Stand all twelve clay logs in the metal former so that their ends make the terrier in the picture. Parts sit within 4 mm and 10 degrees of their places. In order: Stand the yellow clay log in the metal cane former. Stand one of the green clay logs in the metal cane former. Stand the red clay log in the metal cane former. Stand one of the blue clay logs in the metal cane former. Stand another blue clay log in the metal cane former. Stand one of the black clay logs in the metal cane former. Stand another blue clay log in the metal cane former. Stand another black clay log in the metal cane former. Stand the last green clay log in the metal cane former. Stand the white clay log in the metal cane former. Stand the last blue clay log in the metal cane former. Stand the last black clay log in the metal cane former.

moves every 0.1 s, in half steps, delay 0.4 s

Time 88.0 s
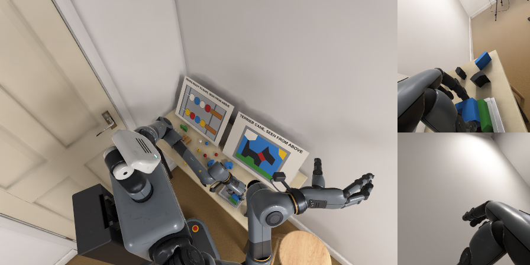C555 R582644314563513577577476441096t517487622i529606623m506607625r482607621e525727258 L525796355501600500408501539020t517479623i526430625m506455563r486457556e434723417

L502508501488500499500
L499506502491500499500
L500504500496500499500
L500504500497500500500
hold
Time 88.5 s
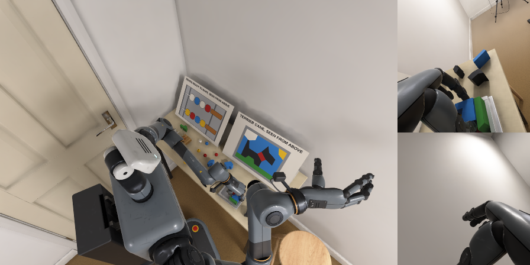C555 R582644314563513577577476441096t517487622i529606623m506607625r482607621e525727258 L525799355501600497408502539020t517479623i526430625m506455563r486457556e433724417

hold
Lt501490499i499510498
Lt501496499i500504499
Lt500501500i500499500
hold
Lt500502500i500499500
Lt500502500i500498500
Lt500504500i500496500
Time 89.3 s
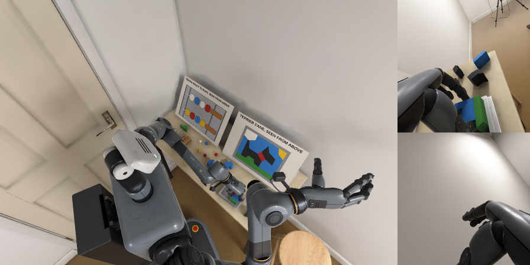C555 R582644314563513577577476441096t517487622i529606623m506607625r482607621e525727258 L525800355502600493408504539020t516479623i526430625m506455563r486457556e433724417

L500500500
Lt500502500i500497500m500501503r500501503
Lm500500506r500501505
Lt501500501m500499507r500501505
Lm500500506r500501506
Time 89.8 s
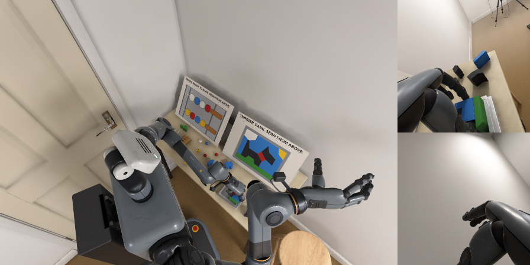C555 R582644314563513577577476441096t517487622i529606623m506607625r482607621e525727258 L525800355502600493408504539025t516482623i526426625m506455563r486457556e433724417

Lm500500505r500501505
L500490500m500501504r500501504
L500480500
L500462500500502500500e506478519
L498444503500504500500m500500501r500500501e509464529
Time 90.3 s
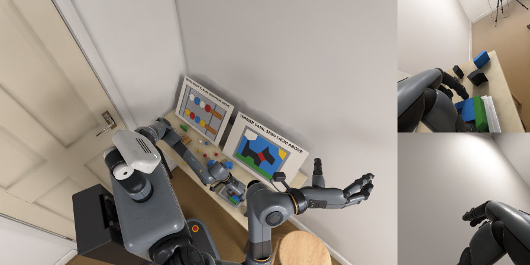C555 R582644314563513577577476441096t517487622i529606623m506607625r482607621e525727258 L525800355502600493408504539028t517484624i526423625m506455570r487459562e433724417

L495436511500516500500
L489436519500530500500
L485448524502542501500
L482464529502552501500
L482476532502554501500
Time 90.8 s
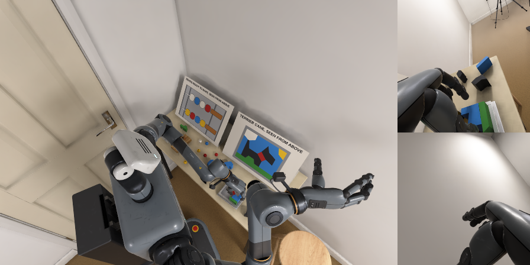C555 R582644314563513577577476441096t517487622i529606623m506607625r482607621e526727258 L525792355502600493409504540028t517484624i526423625m506456574r487460566e433719421

L484484533500552500500
L485490531500548500500
L487496532502544501500
L486500529502544501500
L483500530502548501500
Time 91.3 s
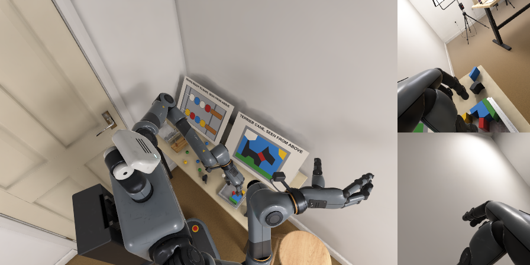C555 R582644314563513577577476441096t517487622i529606623m506607625r482607621e526727258 L520780362499600495431504572028t517484624i526423625m506456575r487459567e442694432

L481500533500556500500
L479500536500562500500
L478500541500570500500
L476500544500576500500
L473502547501580498500e530506489
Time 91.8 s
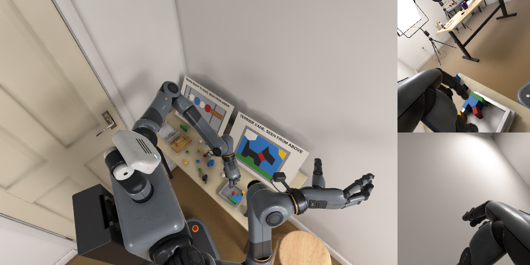C555 R582644314563513577577476441096t517487622i529606623m506607625r482607621e526727258 L516779370498600497467503594028t517484624i526423625m506456575r487459567e450681433

L474502550501582498500
L474500550501582498500
L472500552501580498500
L471502551501582498500e520496492
L471502551500582500500e516492495
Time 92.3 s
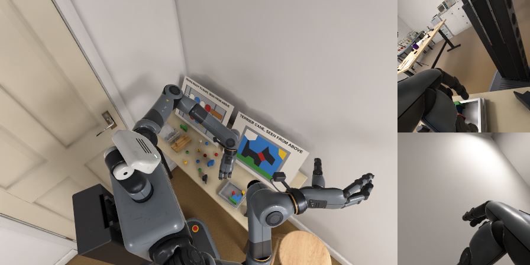C555 R582644314563513577577476441096t517487622i529606623m506607625r482607621e526727258 L509779381498600499532502595028t517484624i526423625m506456575r487459567e453684431

L472506549500580500500e510494497
L472514549501580498500e507498497
L472530549501580498500e501506498
L473548547500580497500e498512499
L475560541498570499500
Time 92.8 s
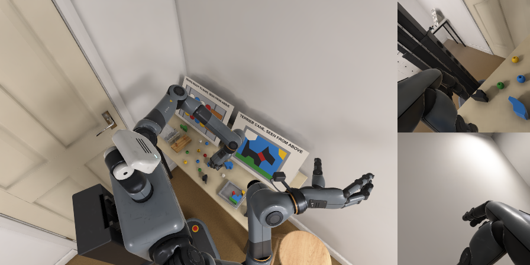C555 R582644314563513577577476441096t517487622i529606623m506607625r482607621e526727258 L501778394499600500588501547028t517484624i526423625m506456575r487459567e458683430

L481562533500556500500
L488552521501536498500
L496534509501518498500
L498520503
hold
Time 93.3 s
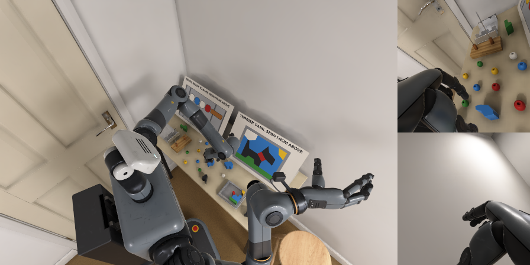C555 R582644314563513577577476441096t517487622i529606623m506607625r482607621e526728258 L494788407500600499598500478028t517484624i526423625m506456575r487459567e457685430

hold
hold
L500502503t500496500i500504500
L501504506500498500500t500496499
L502510504t500492499i499508499m500500498r500500498
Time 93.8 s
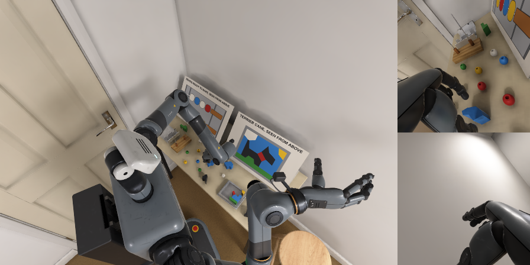C555 R582644314563513577577476441096t517487622i529606623m506607625r482607621e526727258 L492796410500600500592500462028t517484624i526423625m506456575r487459567e458689428

L502516501t500499500i500501500m500501500r500501500
L500520500t500496499i500505499m500500499r500500499
L498520499t500502500i500498500m500500501r500500501
L498514499t500501500
L500508500
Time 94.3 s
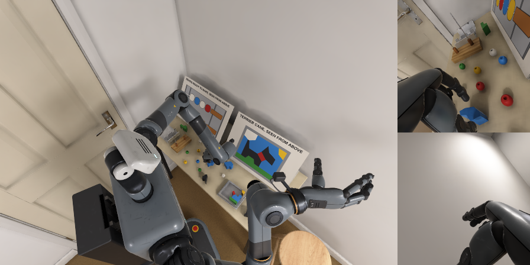C555 R582644314563513577577476441096t517487622i529606623m506607625r482607621e526727258 L493798411500600500593500463019t517479623i526429625m506456574r487459566e458690428

hold
hold
L500500500
hold
Lt500497500i500501500
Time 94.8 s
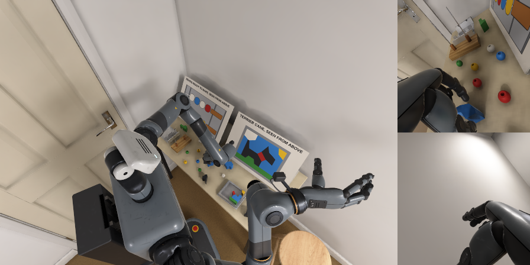C555 R582644314563513577577476441096t517487622i529606623m506607625r482607621e526727258 L493802411500600500593500463021t517479623i526428625m506456575r487460567e459693427

Lt500495500i500504500
hold
Lt500496500i500504500
Lt500497500i500504500
Lt500497500
Lt500497500i500504500
Lt500497500i500504500
Lt500499500
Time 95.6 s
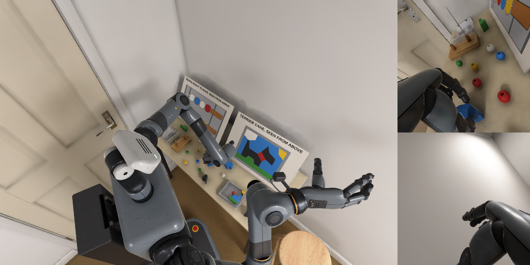C555 R582644314563513577577476441096t517487622i529606623m506607625r482607621e526727258 L493802411500600500593500463013t517474623i525432625m506456575r487460567e459693427

Lt500498499i500502499
Lt501493498i500506498m500500497r500500498
Lt501490497i499508497r500500497
L500498500m500500497
L500488500t501491498i499509497m500500497r500500497
L501474498500498500500m500500497r500500497
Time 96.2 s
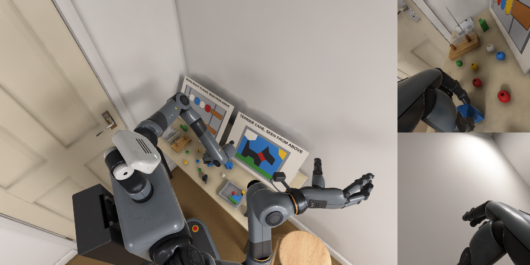C555 R582644314563513577577476441096t517487622i529606623m506607625r482607621e526727258 L493802411500600500593500463010t517472624i525436625m506456575r487460567e459693427

L508456489500490500500t502491498m500500497
L519442477500478500500t502490498m500500497r500500497
L537442453500460500500i499510498m500500497e525480493
L554452433499442502500i499510497m500500497r500500497
L565470416499430502500m500500497r500499497
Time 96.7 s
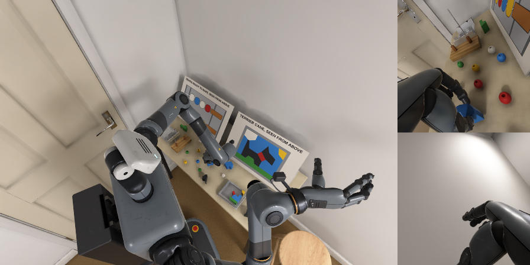C555 R582644314563513577577476441096t517487622i529606623m506607625r482607621e526727258 L493799411500600500593500463008t516471623i525437624m506456570r487460562e459691428

L570488410500424503500
L572498407499422502500
L572500407499420502500m500499498r500499499e536526467
L570500407500420500500e531522471
L568500409500424500500e520520475
